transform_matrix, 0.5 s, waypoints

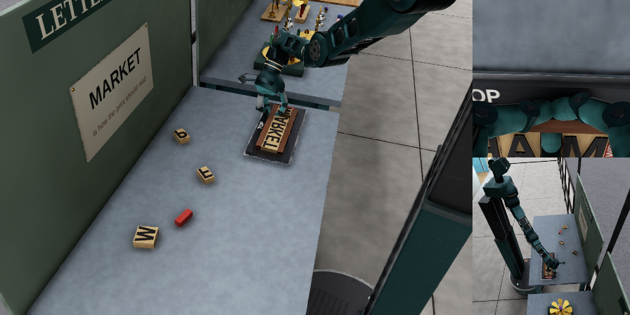R 448 -258 878, -9 -1 -100, -29 -96 3, 10, tips 0 -7 146, 7 4 147, -21 12 153. Base. Camera 13 845 1674, 34 -68 -65, -88 -48 4
matrix: 0.953 -0.288 -0.089 0.448 -0.290 -0.957 -0.009 -0.258 -0.083 0.035 -0.996 0.878; gripper: 0.010; thumb: 0.000 -0.007 0.146; index: 0.007 0.004 0.147; middle: -0.021 0.012 0.153
base: 0.000 0.000 0.000

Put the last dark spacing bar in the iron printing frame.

matrix: 0.953 -0.289 -0.088 0.449 -0.290 -0.957 -0.010 -0.258 -0.082 0.035 -0.996 0.876; gripper: 0.028; thumb: 0.000 -0.026 0.152; index: 0.021 0.012 0.152; middle: -0.021 0.012 0.152
